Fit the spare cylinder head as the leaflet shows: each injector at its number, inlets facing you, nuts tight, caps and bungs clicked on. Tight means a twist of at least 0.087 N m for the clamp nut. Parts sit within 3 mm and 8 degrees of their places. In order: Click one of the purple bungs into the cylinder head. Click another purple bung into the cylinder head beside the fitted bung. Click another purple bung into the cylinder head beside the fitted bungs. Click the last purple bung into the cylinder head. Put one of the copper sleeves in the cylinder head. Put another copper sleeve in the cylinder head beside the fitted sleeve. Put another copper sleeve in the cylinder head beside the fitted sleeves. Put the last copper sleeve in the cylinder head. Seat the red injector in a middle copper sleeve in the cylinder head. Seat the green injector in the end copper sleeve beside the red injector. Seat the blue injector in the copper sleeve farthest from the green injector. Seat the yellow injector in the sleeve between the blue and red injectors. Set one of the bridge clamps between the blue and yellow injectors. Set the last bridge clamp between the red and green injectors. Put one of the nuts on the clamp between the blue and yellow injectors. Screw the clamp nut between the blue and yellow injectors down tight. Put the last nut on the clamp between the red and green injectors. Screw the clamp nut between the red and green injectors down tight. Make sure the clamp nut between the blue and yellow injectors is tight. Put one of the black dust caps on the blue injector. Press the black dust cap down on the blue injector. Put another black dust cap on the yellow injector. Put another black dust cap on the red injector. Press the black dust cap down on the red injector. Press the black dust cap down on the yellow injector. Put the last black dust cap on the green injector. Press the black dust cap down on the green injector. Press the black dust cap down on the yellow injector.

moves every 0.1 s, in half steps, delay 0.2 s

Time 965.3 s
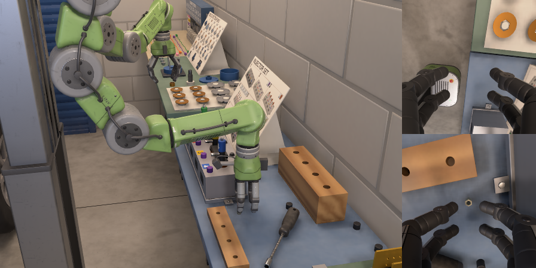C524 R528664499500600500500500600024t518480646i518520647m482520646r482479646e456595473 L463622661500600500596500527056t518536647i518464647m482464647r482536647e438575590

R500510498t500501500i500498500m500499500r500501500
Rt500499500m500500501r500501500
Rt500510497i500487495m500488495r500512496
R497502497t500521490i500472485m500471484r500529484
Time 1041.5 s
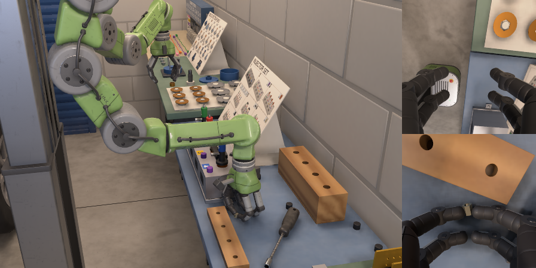C524 R526672498500600500445500584008t518488630i518512631m482509630r482491630e455594472 L463622660500600500596500527056t518536647i518464646m482464647r482537646e438577590

Rt500504499i500494498m500497498r500503498
Rt500505499i500493498m500496497r500504497
hold
hold
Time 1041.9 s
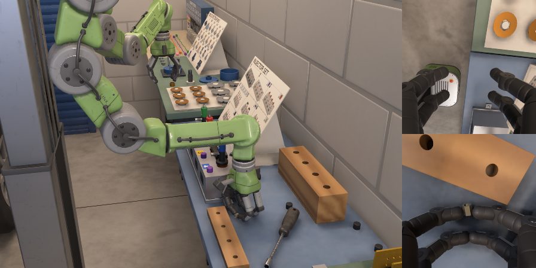C524 R526672498500600500445500584008t518487630i518511630m482507630r482493630e455594472 L463622660500600500596500527056t518536647i518464646m482464647r482537646e438577590

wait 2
R498496498
R498492498
R498490498
R500486498
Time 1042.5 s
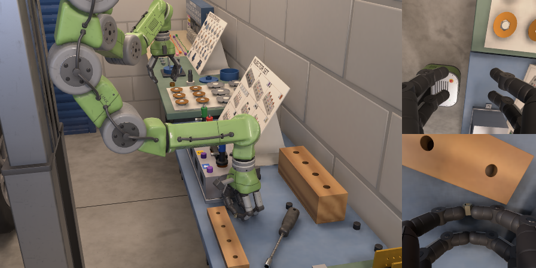C524 R526671498500600500445500584005t518489630i518510630m482506630r482494629e455594472 L463622660500600500596500527056t518536647i518464646m482464647r482537646e438577590

R500482498
R498482498
R498482498
R500482498
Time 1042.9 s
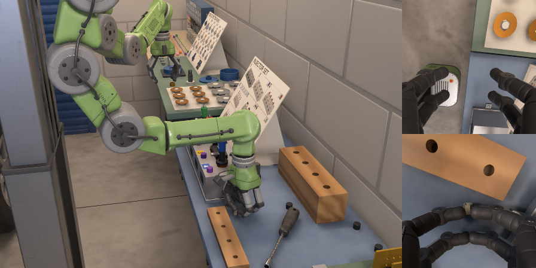C524 R526668498500600500445500584005t518489630i518510630m482506630r482494629e454594472 L463622660500600500596500527056t518536647i518464646m482464647r482537646e438577590

R500488498
hold
hold
R508482498500502500500
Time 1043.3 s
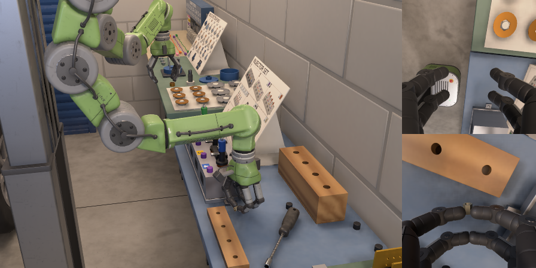C524 R526666498500600500445500584005t518489630i518510630m482506630r482494629e454593472 L463622660500600500596500527056t518536647i518464646m482464647r482537646e438577590

R516464500500506500500
R519454502500508500500
R519456502500508500500
R520456500500508500500
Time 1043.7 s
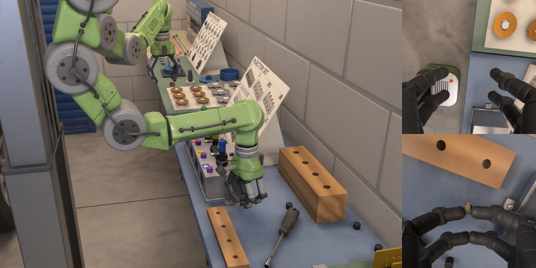C524 R528661498500600500447500585005t518489630i518510630m482506630r482494629e455593472 L463622660500600500596500527056t518536647i518464646m482464647r482537646e438577590

R520456500500508500500
R531456501505510493500
R541458501509514484500t500503498i500495498m500495498r500505498
R547460500510516479500
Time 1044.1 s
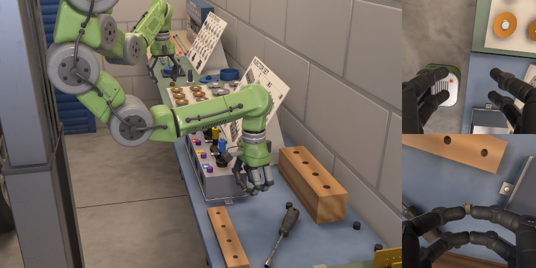C524 R533652499501600501453500588005t518489630i518510630m482506630r482494629e459591473 L463622660500600500596500527056t518536647i518464646m482464647r482537646e438577590

R548460502509516477500
R548460502509516477500
R545462500509514477500
R543472501508512474500
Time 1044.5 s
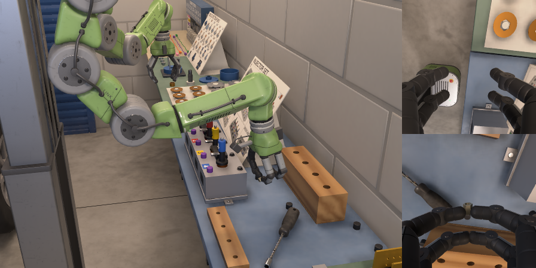C524 R544643500516598506463500593004t518489630i518510631m482506630r482494630e460590473 L463622660500600500596500527056t518536647i518464646m482464647r482537646e438577590

R538484504508510472500
R534490505508508470500
R533492503508506470500
R533492503509506467500
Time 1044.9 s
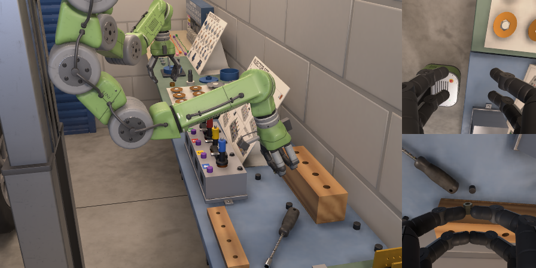C524 R554638501535593510471501596004t518489630i518510631m482506630r482494630e459592473 L463622660500600500596500527056t518536647i518464646m482464647r482537646e438577590

R531494503509508467500
R531494503510508469500
R532494505508506470500
R532494505507506468500
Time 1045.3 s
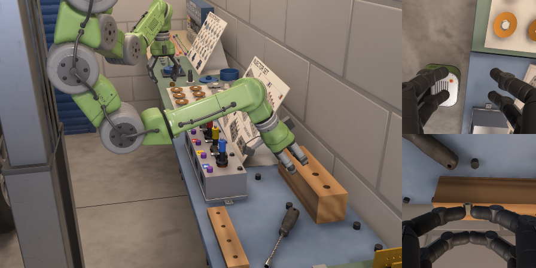C524 R562636502555582513477501597004t518489630i518510631m482506630r482494630e454594471 L463622660500600500596500527056t518536647i518464646m482464647r482537646e438577590

R530496504509508467500
R525500503507506468500
R519506504505502468500
R513510503505502468500
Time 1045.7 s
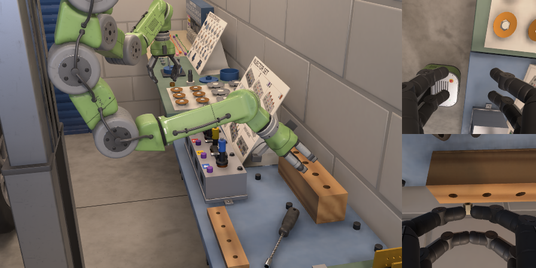C524 R570634503573567514482500598004t518489630i518510631m482506630r482494630e451596470 L463622660500600500596500527056t518536647i518464646m482464647r482537646e438577590

R513510501505502468500
R513510503505502468500
R515512503505502468500
R515512501505502468500
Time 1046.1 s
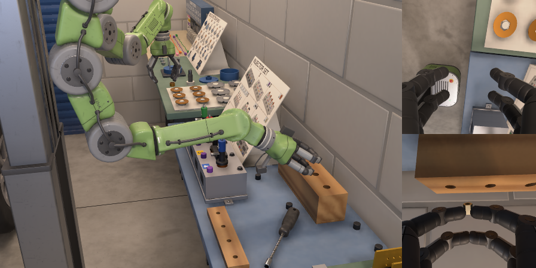C524 R574636504586548514484500599004t518489630i518510631m482506630r482494630e447598469 L463622660500600500596500527056t518536647i518464646m482464647r482537646e438577590

R513512503506502472500
R505524505504500483500
R498532502
R498522498
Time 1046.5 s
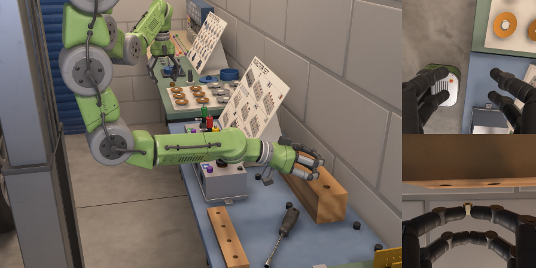C524 R577638505595529514485500599004t518489630i518510631m482506630r482494630e448600470 L463622660500600500596500527056t518536647i518464646m482464647r482537646e438577590

hold
R497500497
hold
hold
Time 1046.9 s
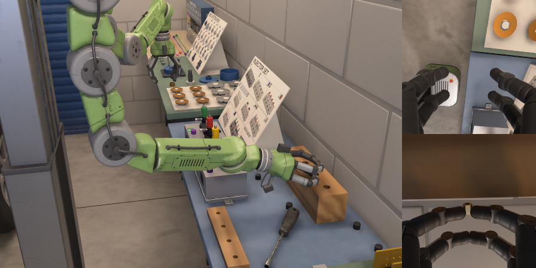C524 R577642505595528515485500599004t518489630i518510631m482506630r482494630e449601470 L463622660500600500596500527056t518536647i518464646m482464647r482537646e438577590

R500502498
R500506498t500503499i500494497
R500508498
R498506498
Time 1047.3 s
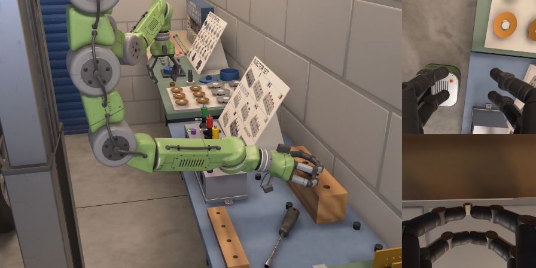C524 R577643505595528515485500599004t518489630i518510631m482506630r482494630e449601470 L463622660500600500596500527056t518536647i518464646m482464647r482537646e438577590

R498502498
hold
hold
Rt500502499i500497498m500498499r500502499
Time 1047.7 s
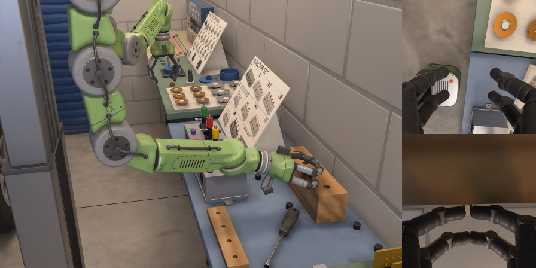C524 R577644505595528515485500599004t518489630i518509631m482506630r482494630e450601470 L463622660500600500596500527056t518536647i518464646m482464647r482537646e438577590

Rt500500499i500499500m500499500r500501500
Rt500499500i500501500m500501500r500499500
Rt500498500i500502500m500502500r500498500
Rt500497500i500503500m500502499r500498499
Rt500497500i500504500m500504500r500496500
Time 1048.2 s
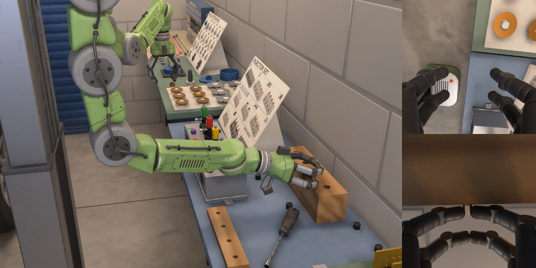C524 R577644505595528515485500599006t518488630i518510631m482507630r482493630e450601470 L463622660500600500596500527056t518536647i518464646m482464647r482537646e438577590

Rt500492500i500508500m500511500r500489500
Rt500488501i500513500m500516501r500484501
Rt500487500i500514500m500517500r500483500
Rt500492500
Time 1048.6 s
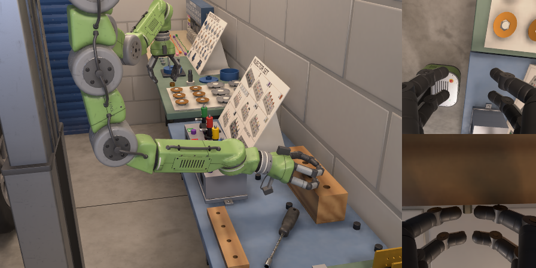C524 R577644505595528515485500599017t518482630i518515631m482514630r482486630e450601470 L463622660500600500596500527056t518536647i518464646m482464647r482537646e438577590

Rm500506500r500494500
hold
hold
hold
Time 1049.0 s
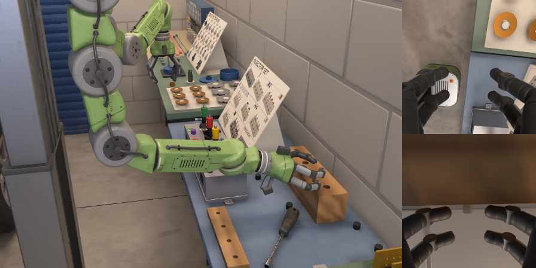C524 R577644505595528515485500599040t518472631i518527631m482528630r482472630e450601470 L463622660500600500596500527056t518536647i518464646m482464647r482537646e438577590

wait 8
R500496498
R500492498
R499484496
R497476497
R498470498
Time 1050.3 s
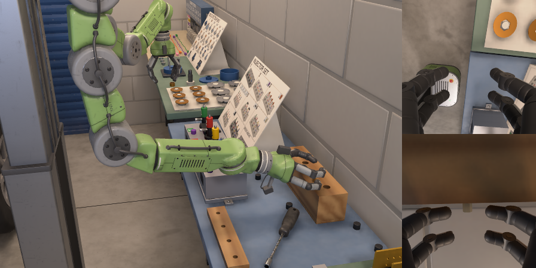C524 R577643505595528514485500599040t518472631i518528631m482528630r482472630e449601470 L463622660500600500596500527056t518536647i518464646m482464647r482537646e438577590

R498468500
R500472498
R500484498
hold
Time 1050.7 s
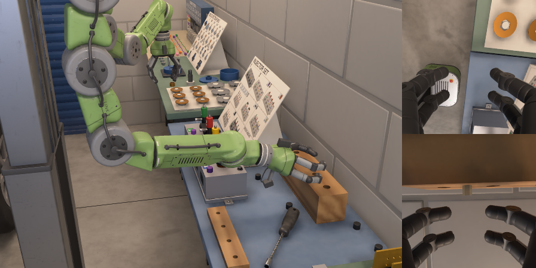C524 R577638505595528514485500599040t518472631i518528631m482528630r482472630e448600470 L463622660500600500596500527056t518536647i518464646m482464647r482537646e438577590

hold
hold
Rt500499502i500502502m500502502r500498502
Rt500489510i500512510m500512510r500488510
Rt500477515i500528516m500528516r500472516
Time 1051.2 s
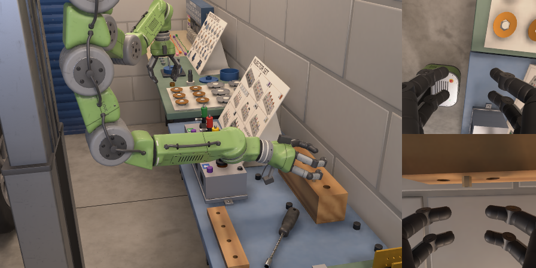C524 R577636505595528515485500599040t518472631i518528631m482528631r482472631e448600469 L463622660500600500596500527056t518536647i518464646m482464647r482537646e438577590

Rt500461513i500535514m500535514r500465514
Rt500470507i500530507m500530507r500470507
Rt500480501i500521501m500521501r500479501
Rt500491499
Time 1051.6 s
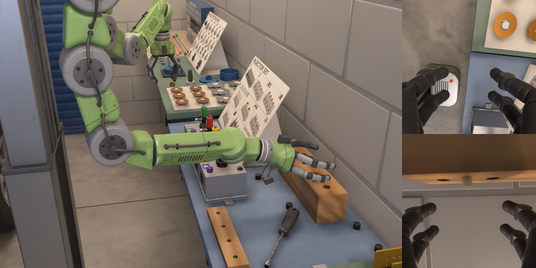C524 R577636505595528515485500599103t518440647i518559647m482559647r482441647e448600469 L463622660500600500596500527056t518536647i518464646m482464647r482537646e438577590

hold
Rt500497499
hold
R499494496499502506500t500510500i500494500m500494500r500506500
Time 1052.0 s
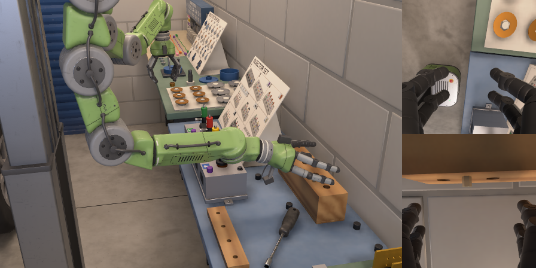C524 R577636505595528514485500599126t518426647i518574647m482574647r482426647e448600469 L463622660500600500596500527056t518536647i518464646m482464647r482537646e438577590

R501490494498502521500t500513500i500488500m500488500r500512500
R500486498497502531500t500512500i500489499e513492505
R498486500496500536500t500508500i500491499m500490499r500510499e523494509
R500486502494500538500t500506500i500490499m500490499r500510499e533494511
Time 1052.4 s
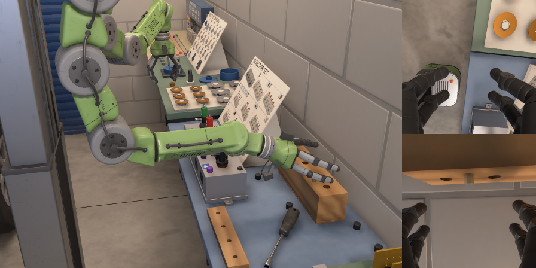C524 R577635505591540513487499599109t518438647i518563647m482564647r482436647e449599470 L463622660500600500596500527056t518536647i518464646m482464647r482537646e438577590

R502486500494500538500i500489500m500490500r500511500
R502486498494502538500t500504500i500488500m500489500r500511500
R502486498494502538500t500506500i500488500m500488500r500512500
R502486498494502538500t500507500i500488500m500489500r500511500
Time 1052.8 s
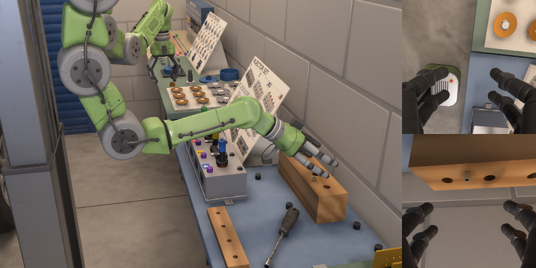C524 R577633505579561511487499599093t518444647i518553647m482554647r482447647e454598472 L463622660500600500596500527056t518536647i518464646m482464647r482537646e438577590

R501488496494502538500t500508500i500488500m500488500r500512500
R501490496494498536500t500508500i500488500m500488500r500512500
R503496497491490533500t500508500i500488500m500488500r500512500
R506500499490482531500t500509500i500488500m500488500r500512500
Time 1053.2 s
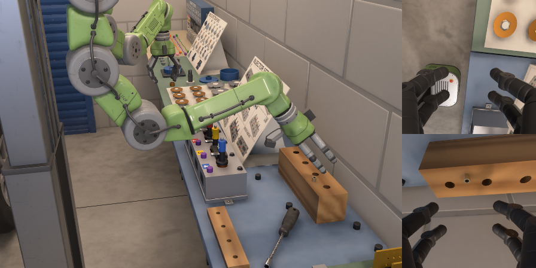C524 R577631505560580508487499599071t518452647i518539647m482540647r482460647e466594476 L463622660500600500596500527056t518536647i518464646m482464647r482537646e438577590

R506502499491480533500t500510500i500495500m500495500r500505500
R506502499491480533500t500512500i500495500m500495500r500505500
R504502501490480531500t500512500i500497500m500496500r500504500
R504502501490480531500t500503499i500492498m500492498r500508498
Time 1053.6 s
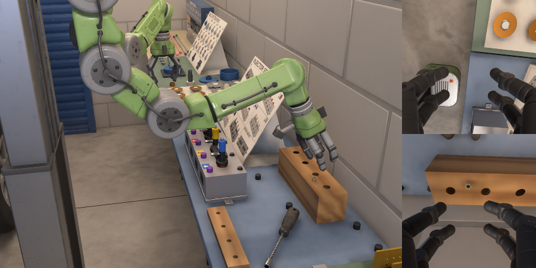C524 R578632506538592509475502597048t518464647i518528647m482529647r482471647e479589479 L463622660500600500596500527056t518536647i518464646m482464647r482537646e438577590

R502502502492480530500t500512496i500479493m500478493r500522493
R500502502492476526500t500502500i500499500m500499500r500501500
R498502502493470516500t500511498i500491498m500491498r500509498
R497504503493466508500t500498502i500511504m500511504r500489504
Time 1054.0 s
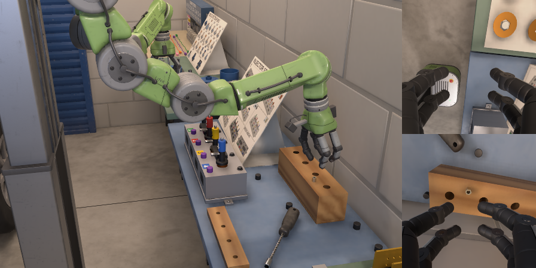C524 R578633506516599507460500592024t518476645i518515643m482516644r482485643e492580482 L463622660500600500596500527056t518536647i518464646m482464647r482537646e438577590

R497504503495466505500i500508502m500508502r500492502
R497502503495466505500
R497502503495466505500
R497504503495466505500m500501500
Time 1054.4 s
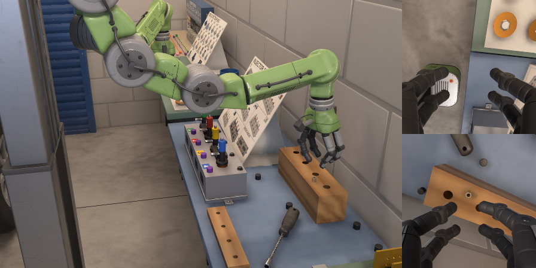C524 R578634507507600504436501577032t518476647i518524646m482524647r482477647e499575484 L463622660500600500596500527056t518536647i518464646m482464647r482537646e437577590

R494504501495466505500
R494502501495466505500
R494504501495466505500
R494504501497466503500
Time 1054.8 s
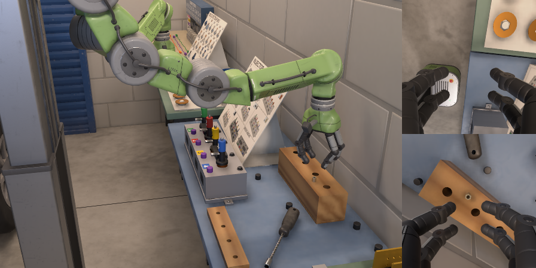C524 R577635508502600502421501561034t518475647i518525647m482525647r482475647e501573485 L463622660500600500596500527056t518536647i518464646m482464647r482537646e438577590

R494502499498464500500
R494502499500464500500
R494502499500466500500
R492502500500466500500
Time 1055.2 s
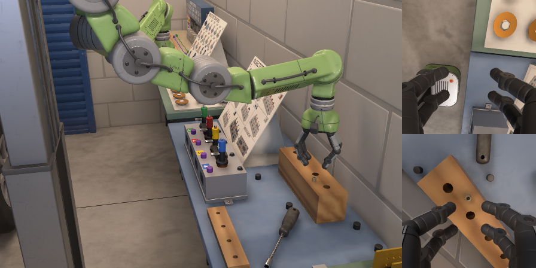C524 R576636509500600500408500538034t518475647i518525647m482525647r482475647e502572486 L463622660500600500596500527056t518536647i518464646m482464647r482537646e437577590

R492500500500466500500
R494500499500466500500
R493502497500466500500
R491504498500466500500
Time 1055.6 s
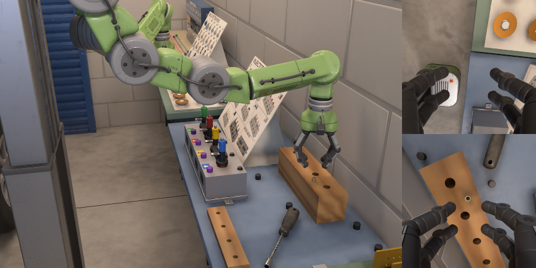C524 R575636509500600500401500510034t518475647i518525647m482525647r482475647e501572486 L463622660500600500596500527056t518536647i518464646m482464647r482537646e438577590

R493502497500466500500
R495500497500472500500
hold
hold
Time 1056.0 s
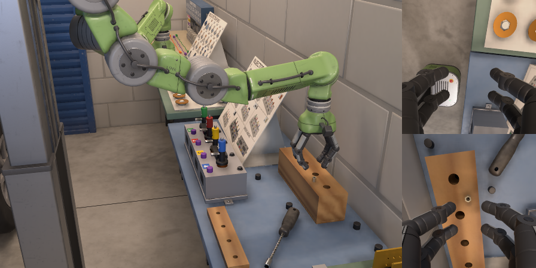C524 R574637509500600500401500486034t518475647i518525647m482525647r482475647e500572486 L463622660500600500596500527056t518536647i518464646m482464647r482537646e438577590

R498498498
hold
R498506498502500500500t500505500i500495500m500495500r500505500
R498522498
R500532498t500505500i500495500m500495500r500505500
R500532498t500503499i500496499m500496499r500504499
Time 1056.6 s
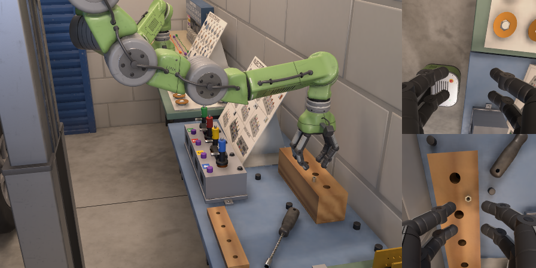C524 R574638509500600500401500485032t518476647i518524647m482524647r482476647e500572486 L463622660500600500596500527056t518536647i518464646m482464647r482537646e438577590

R500526498t500511496i500485495m500485495r500515495
R498520498t500502499i500497499m500497499r500503499
R498512498t500507498i500490497m500490497r500510497
R498508498t500495503i500506503m500506503r500494503
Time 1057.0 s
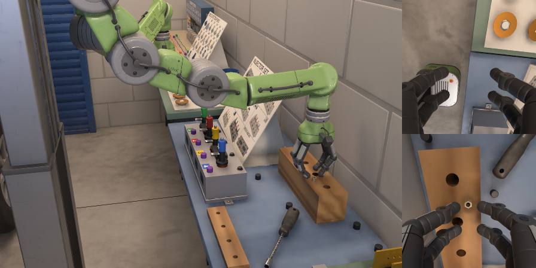C524 R574645509499600500401499485017t518483646i518517645m482517645r482483645e501573486 L463622660500600500596500527056t518536647i518464646m482464647r482537646e438577590

Rt500496502
Ri500507503
R499500496i500503501
hold
